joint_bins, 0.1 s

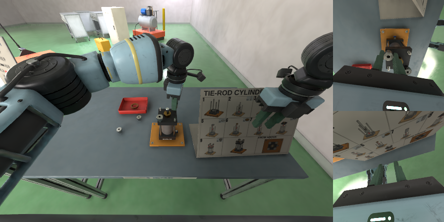R joints 124 65 -80 120 101 -103 -119, 417 -309 220, 1 1 -100, -9 -100 -1, 30. L joints 125 1 -92 66 99 -92 141, 550 -34 180, 0 0 -100, -97 23 0, 25. Torso joints 413. Base. Head 0 45. Camera 192 0 502, 71 0 -71, 0 -100 0

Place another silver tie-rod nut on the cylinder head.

128 128 128 128 128 128 128 70 128 128 128 128 128 128 128 39 128 128 128 128 128 128
